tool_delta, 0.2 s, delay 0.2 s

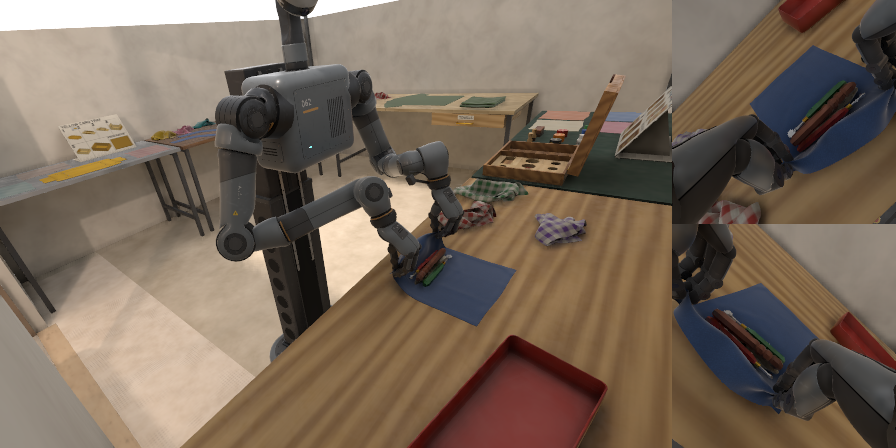R 111 527 716, -16 98 12, 80 20 -57, 0, tips 16 35 124, 24 48 124, 6 50 125, -13 48 121. L 244 516 859, -24 94 25, -64 -34 69, 0, tips 17 -43 121, 24 -57 124, 6 -56 124, -13 -51 121. Base. Camera 1379, -5 47 88, 99 11 0

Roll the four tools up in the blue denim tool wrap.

R499513489515498496501t504527489i499485493m500492496r500500500 L499500500t503482492i499515494m500506497r500500500 B500500500
